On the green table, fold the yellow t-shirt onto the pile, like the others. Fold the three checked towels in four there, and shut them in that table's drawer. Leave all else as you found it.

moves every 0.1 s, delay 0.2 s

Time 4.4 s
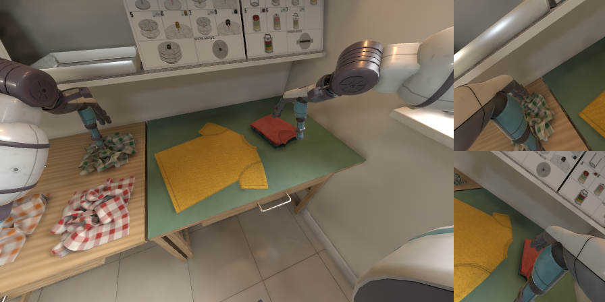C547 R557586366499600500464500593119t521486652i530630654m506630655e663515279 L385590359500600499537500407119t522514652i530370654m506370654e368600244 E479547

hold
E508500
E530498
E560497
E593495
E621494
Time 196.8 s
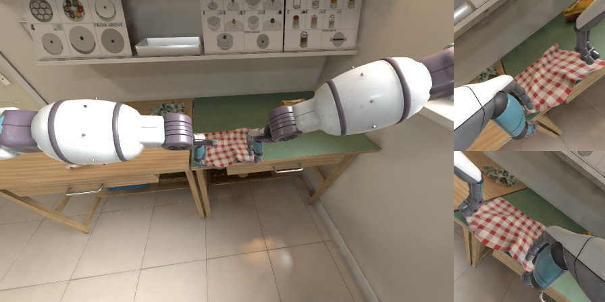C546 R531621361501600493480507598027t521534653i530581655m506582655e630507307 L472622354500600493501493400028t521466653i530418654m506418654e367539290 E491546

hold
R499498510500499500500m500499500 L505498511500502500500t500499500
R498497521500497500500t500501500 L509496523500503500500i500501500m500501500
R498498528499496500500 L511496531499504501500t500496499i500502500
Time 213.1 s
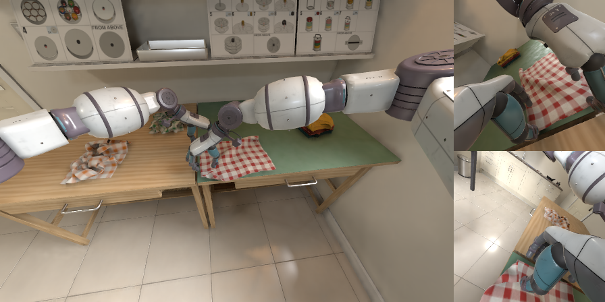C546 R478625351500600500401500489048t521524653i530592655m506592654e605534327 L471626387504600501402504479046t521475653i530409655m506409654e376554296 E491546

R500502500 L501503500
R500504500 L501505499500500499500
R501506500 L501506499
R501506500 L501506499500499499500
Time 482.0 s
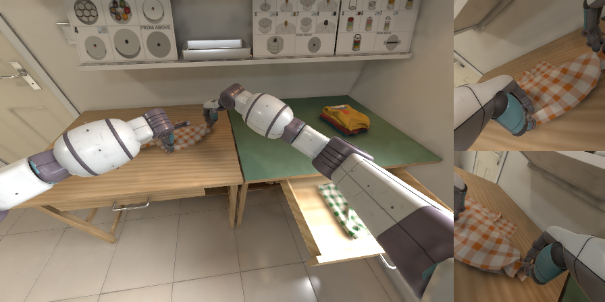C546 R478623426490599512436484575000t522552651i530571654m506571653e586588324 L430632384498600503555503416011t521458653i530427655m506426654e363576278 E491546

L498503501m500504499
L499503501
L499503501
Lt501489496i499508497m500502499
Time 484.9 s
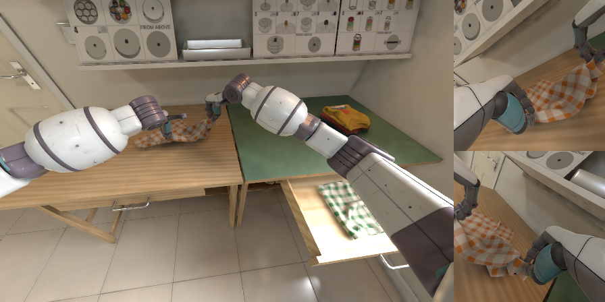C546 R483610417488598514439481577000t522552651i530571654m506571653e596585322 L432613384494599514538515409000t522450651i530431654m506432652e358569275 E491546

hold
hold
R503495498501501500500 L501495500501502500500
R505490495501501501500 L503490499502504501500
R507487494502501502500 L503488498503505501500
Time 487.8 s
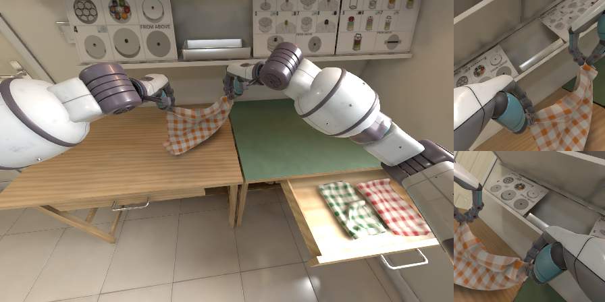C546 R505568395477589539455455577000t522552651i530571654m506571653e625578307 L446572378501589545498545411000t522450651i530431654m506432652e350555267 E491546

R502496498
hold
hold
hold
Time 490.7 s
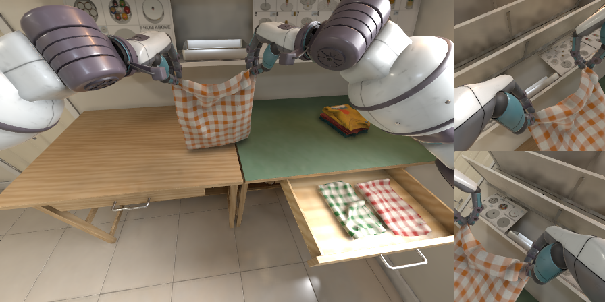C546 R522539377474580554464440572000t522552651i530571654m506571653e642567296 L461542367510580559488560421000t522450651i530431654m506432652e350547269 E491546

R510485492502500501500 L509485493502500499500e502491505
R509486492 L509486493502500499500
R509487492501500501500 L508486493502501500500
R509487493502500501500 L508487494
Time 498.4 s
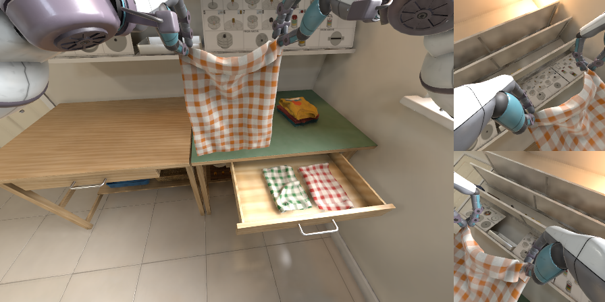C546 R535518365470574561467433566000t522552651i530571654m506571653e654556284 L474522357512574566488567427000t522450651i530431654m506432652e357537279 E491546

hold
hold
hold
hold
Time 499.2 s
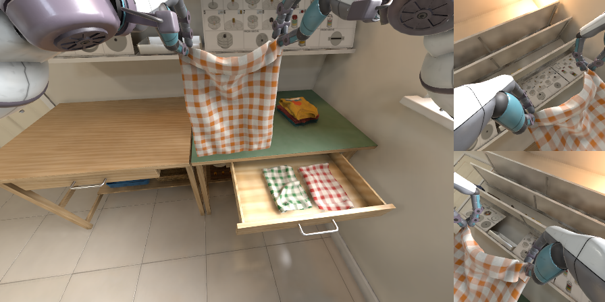C546 R535518365471574561467433566000t522552651i530571654m506571653e654556284 L474522357512574566488567427000t522450651i530431654m506432652e357537279 E491546

hold
hold
hold
hold
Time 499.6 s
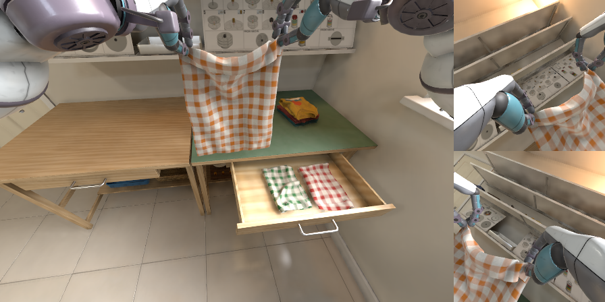C546 R535518365471574561467433566000t522552651i530571654m506571653e654556284 L474522357512574566488567427000t522450651i530431654m506432652e357537279 E491546

hold
hold
hold
hold
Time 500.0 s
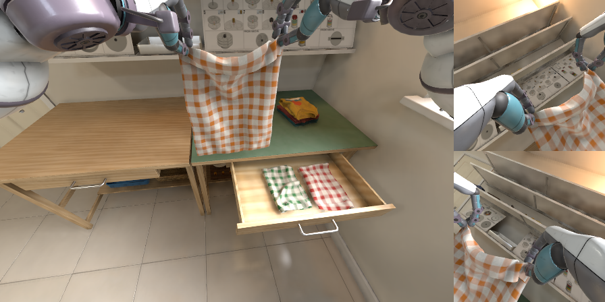C546 R535518365471574561467433566000t522552651i530571654m506571653e654556284 L474522357512574566488567427000t522450651i530431654m506432652e357537279 E491546

hold
hold
R500506496 L500504496
R501512493 L500508492
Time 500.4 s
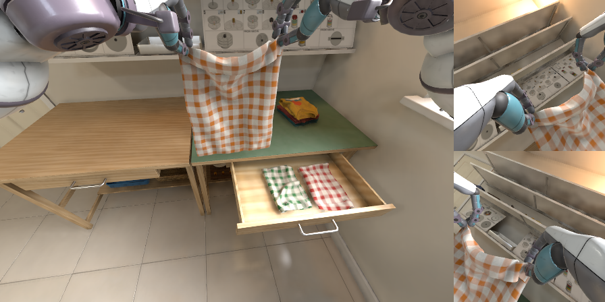C546 R535518365471574561467433566000t522552651i530571654m506571653e654556284 L474522357512574566488567427000t522450651i530431654m506432652e357537279 E491546

R501514492 L500510491
R501514493 L500510493
R500515494499500500500 L500511495500500501500
R500516496 L499511496
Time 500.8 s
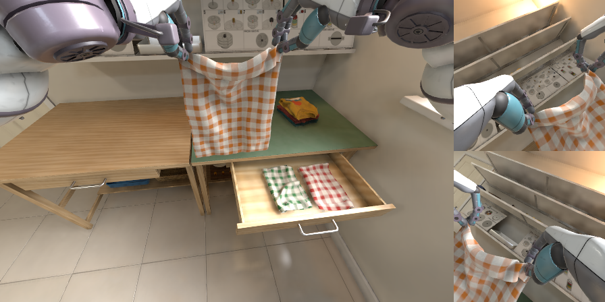C546 R535522363470574561467433566000t522552651i530571654m506571653e656557281 L474524354512574566488567427000t522450651i530431654m506432652e356539278 E491546

R500516498 L499512497
R500517499 L500513498
R500519499 L500516500e496507496
R500521500 L500518501
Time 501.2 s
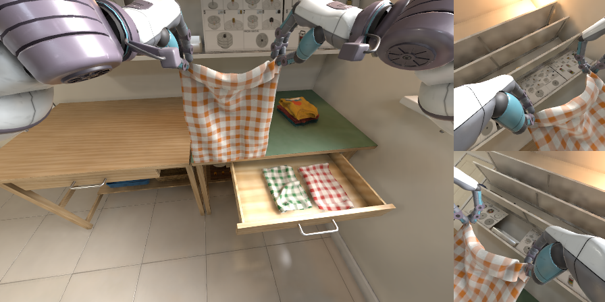C546 R535529361470574560467433567000t522552651i530571654m506571653e658558276 L474529352511574566488567427000t522450651i530431654m506432652e355542277 E491546

R500521501 L500518501
R500518502 L500516502
R500512504 L499511504
R499506506e499501501 L499506506
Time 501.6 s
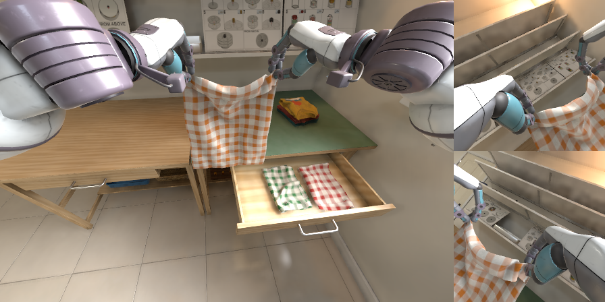C546 R535538361470574560467433567000t522552651i530571654m506571653e660560273 L474537352511574566488567427000t522450651i530431654m506432652e355546275 E491546

R498503511e495502507 L499503512
R498502517 L498502517
R498502524 L497502523
R497502527499500500500 L496501527e503498503
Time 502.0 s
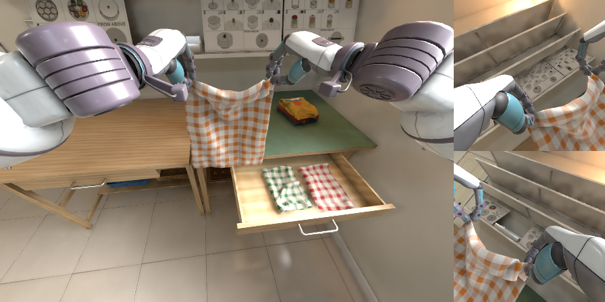C546 R535542364471574560467433567000t522552651i530571654m506571653e659562273 L473540356511574566488567427000t522450651i530431654m506432652e355548276 E491546

R496502529 L496501529499500500500
R496501529500500499500 L496501529
R497502528 L497502528
R497503527500500500500 L497503527500501500500
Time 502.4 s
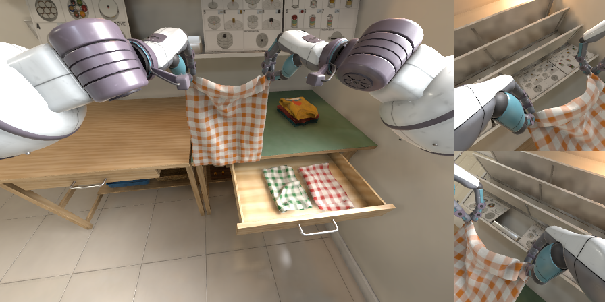C546 R533542375471575559467434567000t522552651i530571654m506571653e654566280 L472541367511575565488566426000t522450651i530431654m506432652e356548277 E491546

R497504526499500500500 L497504526e503501504
R497506525 L497506525499500500500
R497508524499501500500 L497508525
R497510525499501499500e489504512 L497509525499500500500
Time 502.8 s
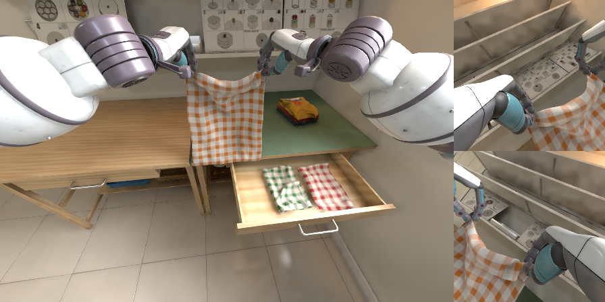C546 R532544387471576558466435568000t522552651i530571654m506571653e648569287 L471542379511576564487565425000t522450651i530431654m506432652e358549280 E491546

R497511525499500499500 L497511525499500500500
R497512525 L496512526499500500500
R497513525499500500500 L497513526499500500500e507504507
R497513525499500499500 L497513526499500500500e507503507
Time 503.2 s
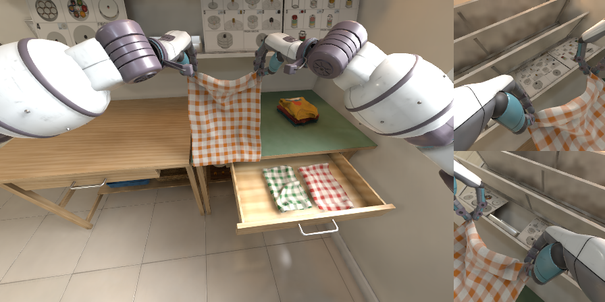C546 R531548398472578557465437570000t522552651i530571654m506571653e644571293 L470546390511577563487563424000t522450651i530431654m506432652e361551283 E491546

R497513525499500499500 L497513525498500500500e507503507
R497512523499500499500 L497513523e507503507
R498508514 L498508514
R499503504 L499502505
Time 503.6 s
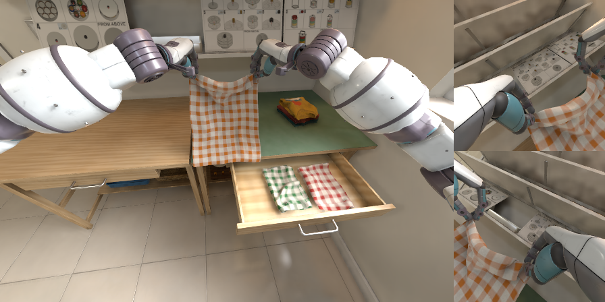C546 R529554409473579555465439571000t522552651i530571654m506571653e638574297 L468552401510579560486561422000t522450651i530431654m506432652e364553286 E491546

R501499499500501500500
L500498498500500500500
hold
hold
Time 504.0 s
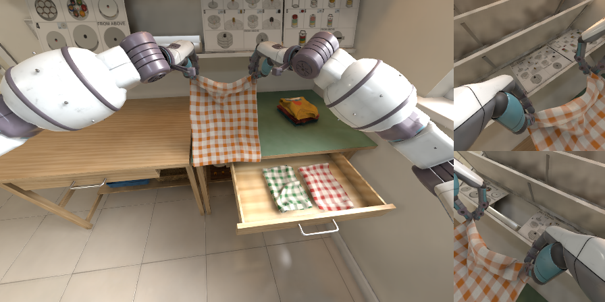C546 R529556413474580554464440571000t522552651i530571654m506571653e636575299 L468554405511579560486561422000t522450651i530431654m506432652e365553287 E491546

hold
hold
hold
L500500500
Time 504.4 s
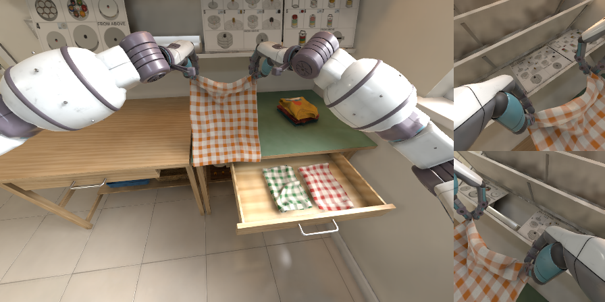C546 R529556413474580554465440572000t522552651i530571654m506571653e636575299 L468554404511579560486561422000t522450651i530431654m506432652e365553287 E491546

hold
R500503505 L500503505
R500508514499499500500 L500508514499500500500
R499513522498499500500 L499513522498500501500
R498514525498500500500 L498515525497500501500
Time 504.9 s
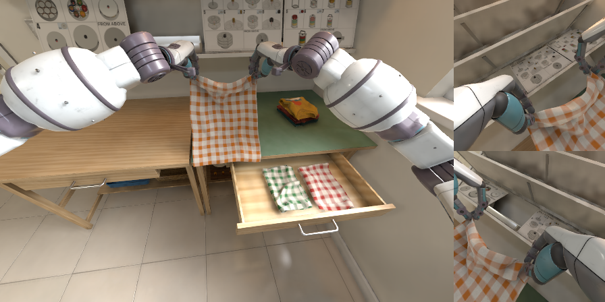C546 R529556414474580554465440571000t522552651i530571654m506571653e636575300 L468554405511579560486561422000t522450651i530431654m506432652e366553287 E491546

R497515524498500499500 L498515525e510501509
R497514523498500499500 L497515523498500500500e509501508
R496514522498500499500 L497514522498500500500e509501508
R497515521 L498515522498500500500
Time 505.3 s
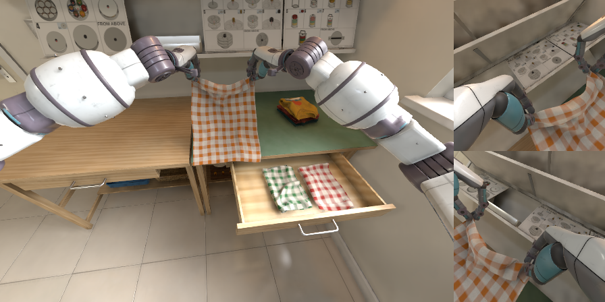C546 R528561422474581552464442573000t522552651i530571654m506571653e631576303 L467560414510582557486558420000t522450651i530431654m506432652e370554291 E491546

R497515521498500499500 L498515522498500500500
R498516521e488498510 L498516521498500500500
R498514520498501499500 L497515520498500501500
R498515519 L498514519498500501500
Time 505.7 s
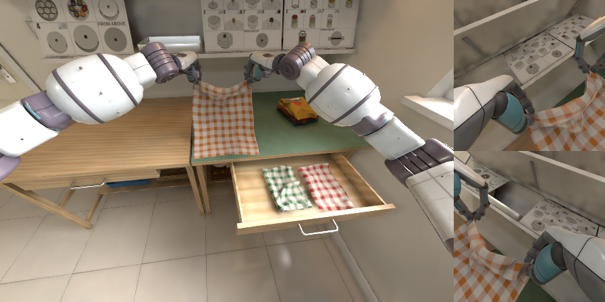C546 R527568433475584549463445575000t522552651i530571654m506571653e625577308 L466567425510584554486554417000t522450651i530431654m506432652e374555295 E491546

R497514519499500499500 L498514519
R497514518498500499500 L498514519499499500500
R498514517498500499500 L498515518498500500500e511500508
R498514516499500499500 L498514517498500500500e510499507
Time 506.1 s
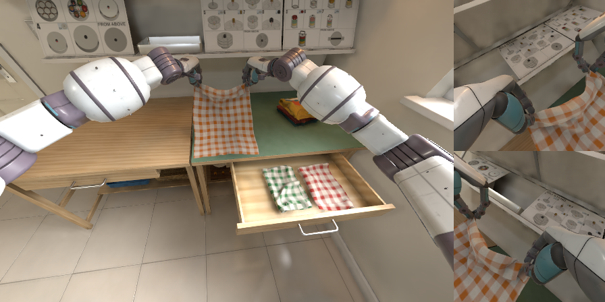C546 R526575441476585546462448577000t522552651i530571654m506571653e620577312 L465574433509586551485552416000t522450651i530431654m506432652e379556298 E491546

R498513516499500499500 L498513516e510500507
R498513516499500499500 L498512515499500500500e510501507
R498513515499500499500 L498512515498500500500
R498513514499500499500 L499513515
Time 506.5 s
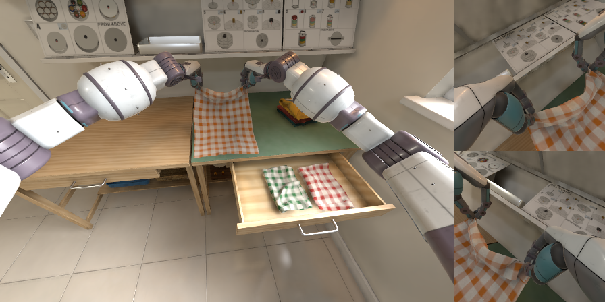C546 R525581449478587544461451578000t522552651i530571654m506571653e614577316 L464581441509587548485549414000t522450651i530431654m506432652e384556302 E491546

R498512514499500499500 L498513514499500501500
R498512513498501500500 L498513513499500501500
R498512513 L499511513499499500500
R498512512499500499500 L498512513499499500500
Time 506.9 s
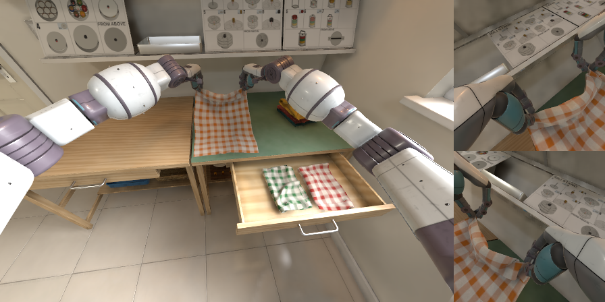C546 R524587455479588542460453579000t522552651i530571654m506571653e609577319 L463586447508588546485547413000t522450651i530431654m506432652e389557305 E491546

R499512512 L499512513499500500500
R498511512499500499500 L498511512499500501500
R498511512 L498511512499500501500
R498510511499500499500 L499511511499500500500
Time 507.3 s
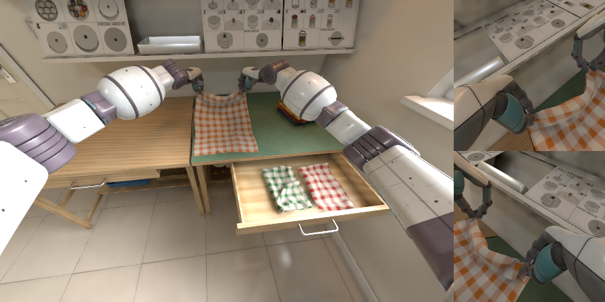C546 R524592460479589540460455580000t522552651i530571654m506571653e604577321 L463592453508589544485545412000t522450651i530431654m506432652e394558308 E491546

R499512510 L499511511499500500500
R499512511499500499500 L499511511499500500500e512498506
R499510509 L499509509
hold
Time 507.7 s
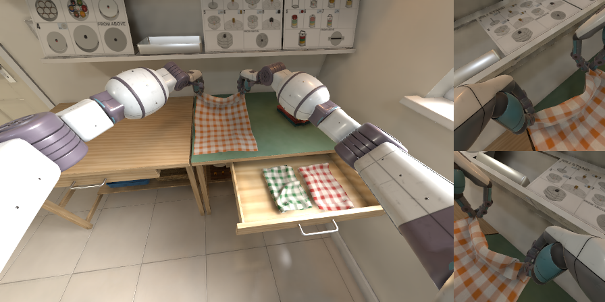C546 R523597465480590539460457581000t522552651i530571654m506571653e598577324 L462596458508590542485543411000t522450651i530431654m506432652e400559310 E491546

hold
hold
hold
hold
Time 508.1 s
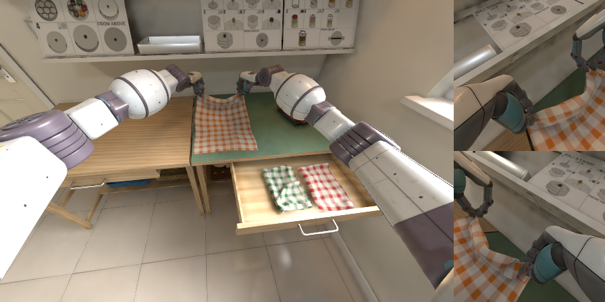C546 R523599468481590538460457581000t522552651i530571654m506571653e595577325 L462599460508591542485542411000t522450651i530431654m506432652e402558311 E491546

hold
hold
R500500500
R500499498499500500500 L500499498499500500500
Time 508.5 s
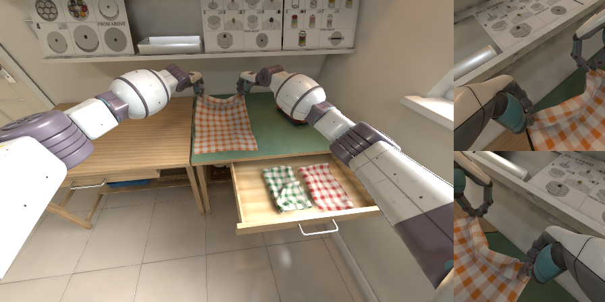C546 R523599468481590538460457581000t522552651i530571654m506571653e595577325 L462599460508590542485543411000t522450651i530431654m506432652e402558311 E491546

R500496493 L500497493498500501500
R501493488498501499500 L500495489498500501500
R501492486 L500494487498500500500
R500492485498500499500e512495497 L500494487497500500500
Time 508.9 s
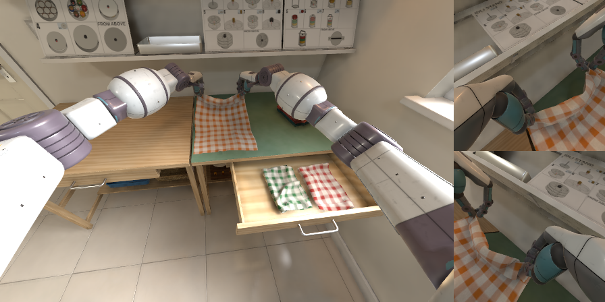C546 R523598466481591537460458581000t522552651i530571654m506571653e596577324 L462598458507591540484541410000t522450651i530431654m506432652e401558311 E491546

R500494485497500498500 L500495486497500501500
R501494485496500498500 L501496485497500501500
R501496483496500499500 L500497484496500501500
R501495482497500499500 L499497483496500501500
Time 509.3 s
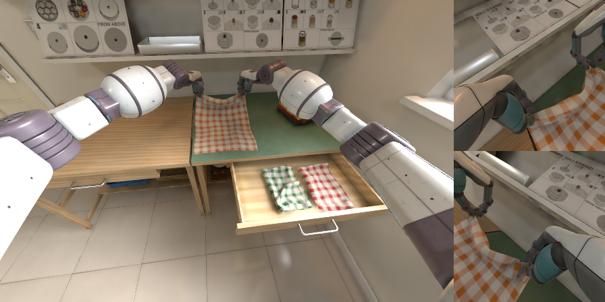C546 R523596459484593534460462583000t522552651i530571654m506571653e602575323 L462596452506593537484538409000t522450651i530431654m506432652e396557309 E491546

R501497481496500498500 L501498481496500500500
R501499480495500498500 L501499480495500500500e489493495
R502500479495500498500 L500501479494500501500
R502501477495500498500 L500501478494500501500
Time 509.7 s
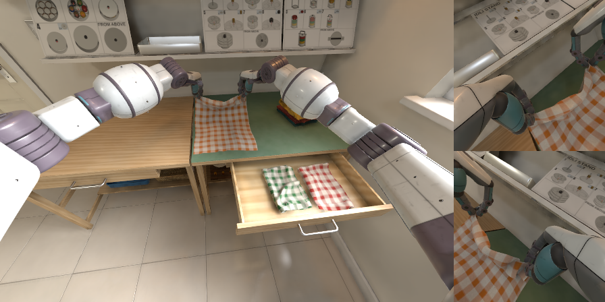C546 R524594451486595529459468585000t522552651i530571654m506571653e606575321 L462595444505594532484533407000t522450651i530431654m506432652e391556307 E491546

R501503476495499497500 L500503477494500501500
R501503476494499497500 L501503476494501501500
R501504476493500497500e511495496 L501505475493501501500e490494494
R502504476494500497500 L501505475493500501500
